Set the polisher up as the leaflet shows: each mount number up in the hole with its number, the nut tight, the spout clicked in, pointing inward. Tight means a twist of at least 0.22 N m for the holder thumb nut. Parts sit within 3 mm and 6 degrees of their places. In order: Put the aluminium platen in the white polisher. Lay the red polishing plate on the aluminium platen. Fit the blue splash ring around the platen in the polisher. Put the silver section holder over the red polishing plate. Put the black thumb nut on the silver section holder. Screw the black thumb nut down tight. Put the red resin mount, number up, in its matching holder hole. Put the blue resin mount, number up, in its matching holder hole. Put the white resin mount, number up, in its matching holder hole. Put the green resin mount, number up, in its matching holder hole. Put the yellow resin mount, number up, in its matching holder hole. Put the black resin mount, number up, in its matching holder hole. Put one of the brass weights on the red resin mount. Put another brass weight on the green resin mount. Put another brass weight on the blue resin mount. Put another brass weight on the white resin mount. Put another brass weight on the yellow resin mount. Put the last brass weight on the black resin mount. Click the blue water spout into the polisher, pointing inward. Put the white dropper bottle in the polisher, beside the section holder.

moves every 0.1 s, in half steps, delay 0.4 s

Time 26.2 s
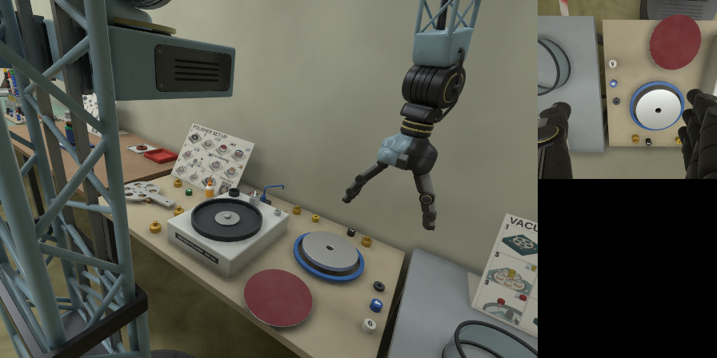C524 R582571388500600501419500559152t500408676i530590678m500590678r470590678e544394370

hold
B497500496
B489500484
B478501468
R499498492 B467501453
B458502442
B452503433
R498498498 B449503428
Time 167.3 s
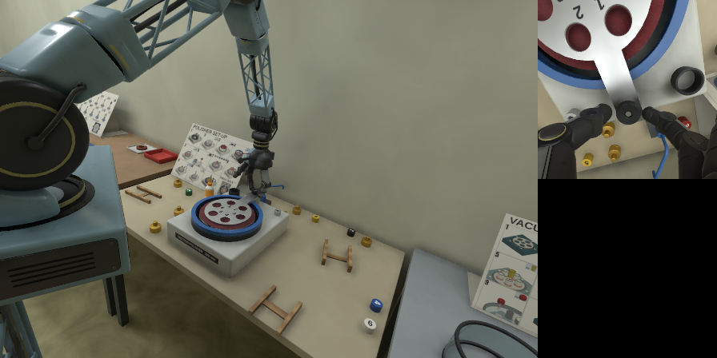C524 R502620487500600500429500570042t500466676i530623658m500531678r470625657e478461418

R500500500498392500500
R500500498500396500500t500502500m500497500
R498500500500410500500t500506500m500494500
R500500498500428502500
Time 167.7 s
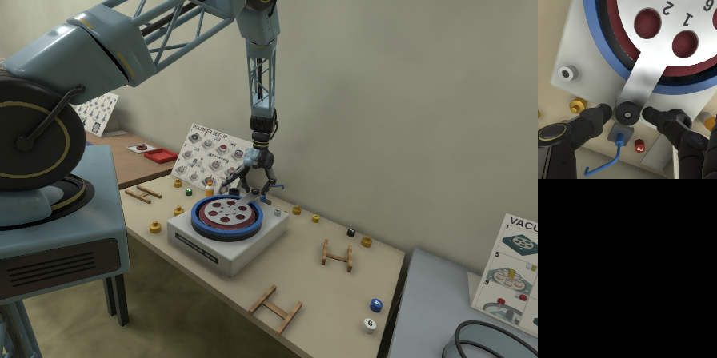C524 R502620487501600500400500508042t500466676i530623658m500531678r470625657e486463414

R500500500500456500500t500506500m500494500
R500500500500488500500t500501499m500498499
R498500500500538500500t500507498i500499500m500490497r500498502
R500500500500580500500t500514495i500496503m500478491r500495505
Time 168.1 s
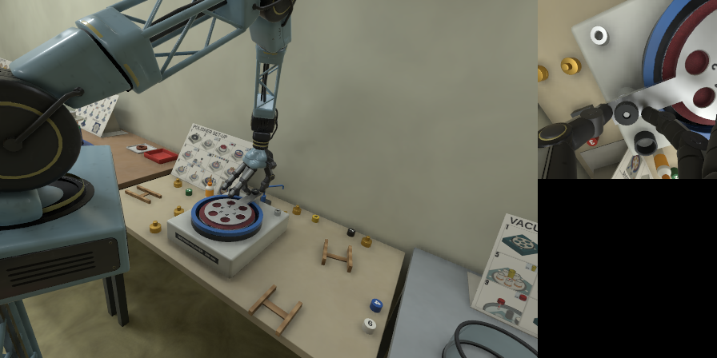C524 R502620487501600500420501441038t500468676i530623658m500529678r470625657e495466409

R500500500500604500500t500522492i500493506m500469486r500493506
R500498500502608500500i500493505r500492507e446480530
R502498500502610500500t500521492i500495504m500470487r500492506
R502496500500610498500i500495504r500492506
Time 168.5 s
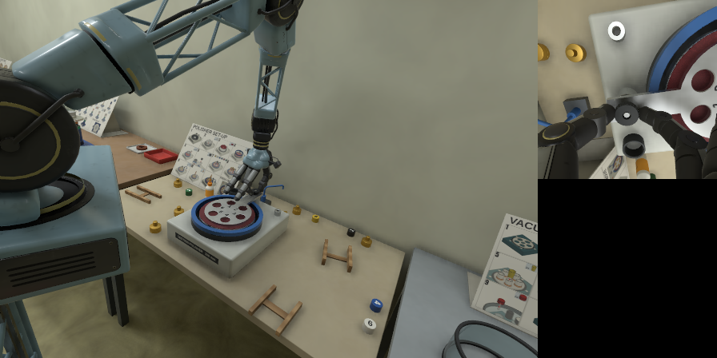C524 R502620487500600500426500433030t500471676i530623659m500525678r470624657e497467408

R502496500500612498500i500493504r500492506
R502496500500612498500t500519493i500496502m500470488r500492505
R502496498502614500500i500497502m500471488
R502496498502616500500i500494503r500498501
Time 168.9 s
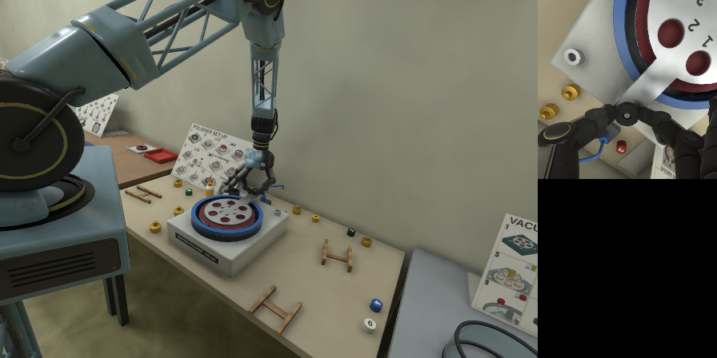C524 R502621487500600501400500500027t500473675i530613667m500523677r470616664e487463413

R502496498500618498500t500518493i500493504m500472488r500496502
R502496498500618498500t500517494i500496502m500472489r500495503
R502496498500618500500i500496502m500473489
R504496498500618500500t500516494i500496502r500496502
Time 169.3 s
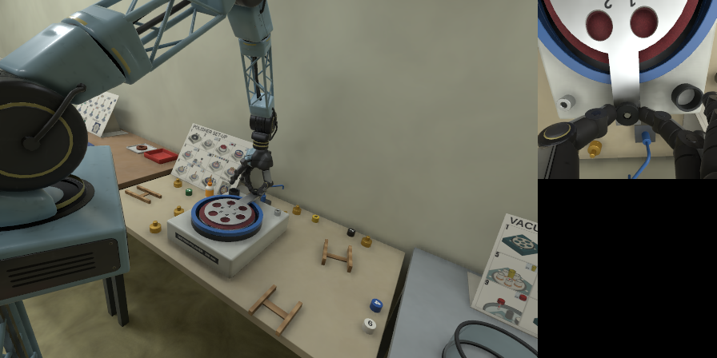C524 R502621487500600501437499578027t500474675i530607670m500524678r470606671e475461420

R504496498500616500500e438504531
R502496498500616498500i500497501m500474490
R502496496500616498500r500498501
R502496496500616500500i500498501r500497501
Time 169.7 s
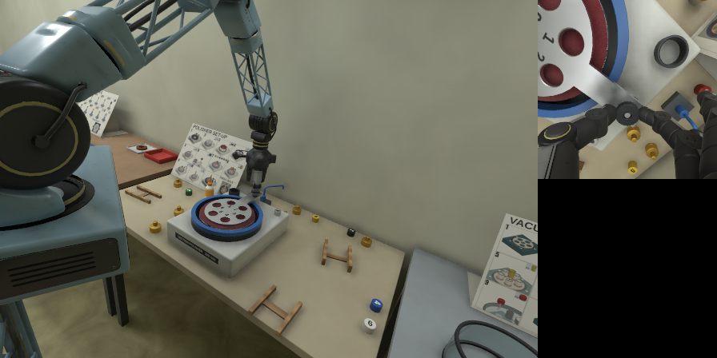C524 R502621487500600501515499599027t500474675i530601674m500524678r470601674e464461426

R502496496500614500500t500515495i500498501
R502496496500612500500
R502494496500612500500m500475490r500498501
R500494496500610500500
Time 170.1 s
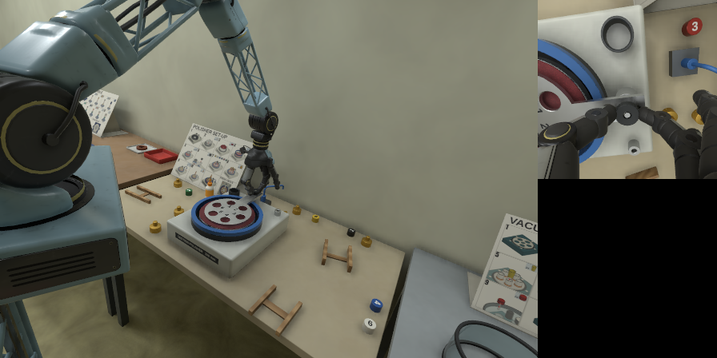C524 R502621488500600501582500557027t500474675i530597676m500524678r470599675e453463432

R500496496500608498500t500515495m500477491
R500494496500604498500m500479492
R500494498500602500500t500514495m500480492e447524522
R498496498502602500500
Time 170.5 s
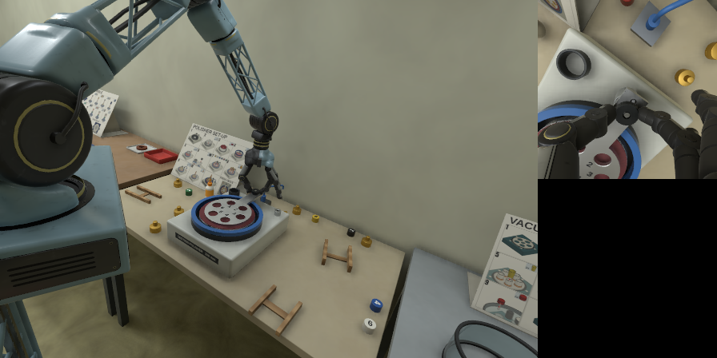C524 R502621488500600500598500481027t500473676i530595676m500523678r470596676e443466437

R498494498502602500500t500513496m500481493
R498494498500602500500
R500494500500600500500e445536524
R498494500500592498500
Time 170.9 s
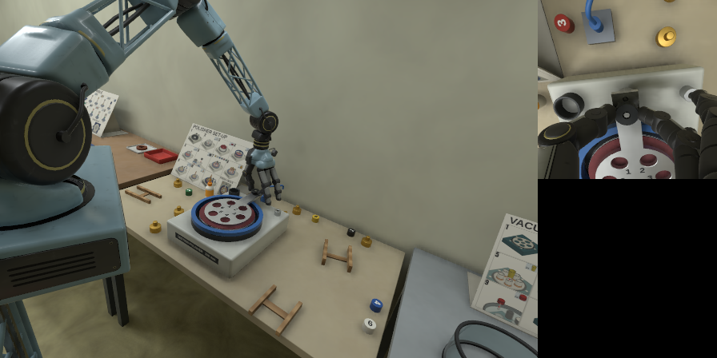C524 R503621487500600500560500420027t500473676i530595676m500523678r470595677e433471441

R498494500500560498500t500512496m500482493
Rt500511496m500482493
R500494500t500510496m500484494
hold
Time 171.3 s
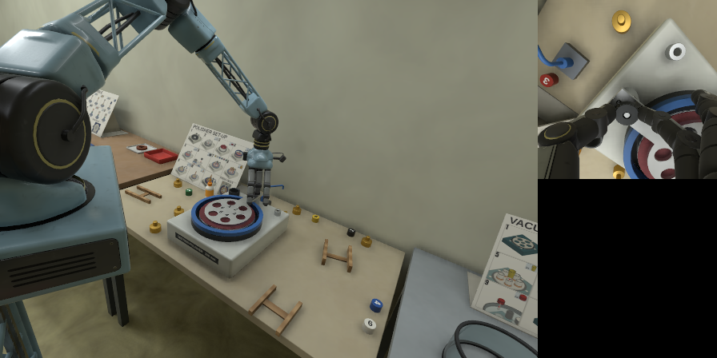C524 R502621487500600500494500400027t500473676i530595676m500524678r470595677e424478446

hold
R500494500502504500500t500505499m500492498
Rt500500501m500499500
R500494500500498500500t500499500m500501500
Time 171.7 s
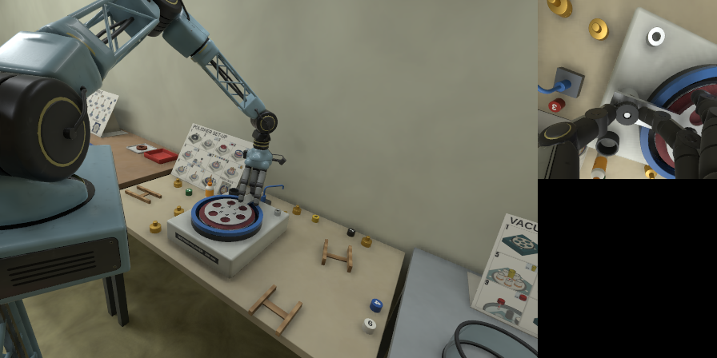C524 R502621487500600500476500403028t500473676i530595676m500524678r470595677e422479446

R500496500500482500500
R500500498500450500500t500499499m500500499e536472484
R500500498500422500500t500498499m500500499
R500500498498404500500t500495500i500502499m500504499r500502499
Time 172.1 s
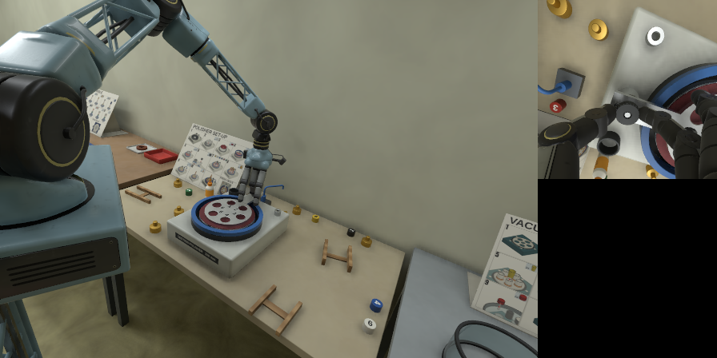C524 R502621487500600500474500403029t500473676i530595676m500525679r470595677e422478446

R498500500498398500500t500494500i500515492m500506499r500516491
R498500500498398502500i500522487m500504500r500519489
R502498498500398502500t500498500i500522485r500519488
R500500498500398502500i500514490r500515489
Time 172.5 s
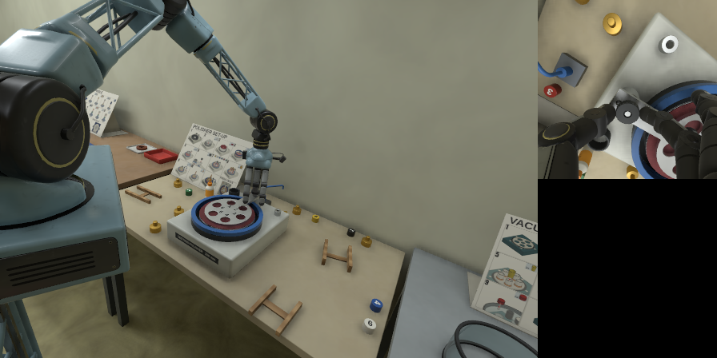C524 R503621487501600501504500400032t500471676i530595676m500527678r470595677e428474444

R500500500500396500500i500510492r500512491
R500500498498394500500
R500498498498390500500i500503497r500504496
R500500498500388500500
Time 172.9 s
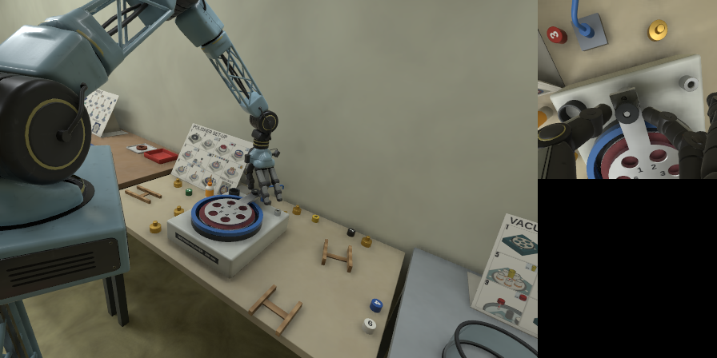C524 R502621487500600500569500427042t500466676i530614666m500531678r470612667e437469440

R500500500500388502500i500501499r500501499
R500500498498390502500r500505496
R500500498498388500500r500505496e547492477
R500500498498388500500
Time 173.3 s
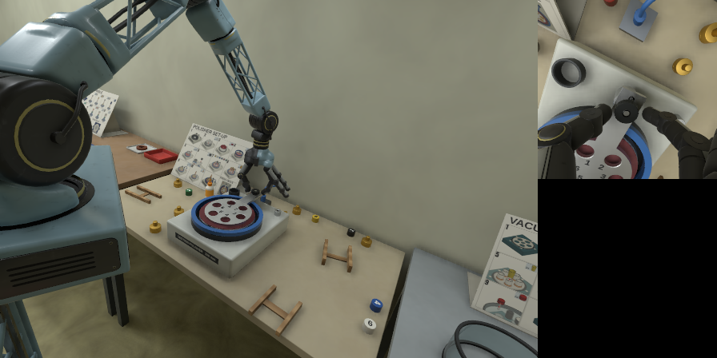C524 R502621487501600500600499504042t500466676i530624658m500531678r470623659e450463433

R500500500500388502500
R502500500500390502500
R502500498500388502500
R498500500498388500500
